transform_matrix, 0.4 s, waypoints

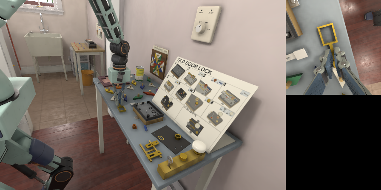R 452 173 29, 0 0 -100, -100 -10 0, 6. Base. Camera 308 -491 429, 34 82 -46, 94 -34 9
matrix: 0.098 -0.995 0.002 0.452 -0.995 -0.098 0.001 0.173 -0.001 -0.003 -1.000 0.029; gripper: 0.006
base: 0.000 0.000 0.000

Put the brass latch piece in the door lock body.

matrix: 0.099 -0.995 0.003 0.466 -0.995 -0.099 0.002 0.165 -0.002 -0.003 -1.000 0.071; gripper: 0.000
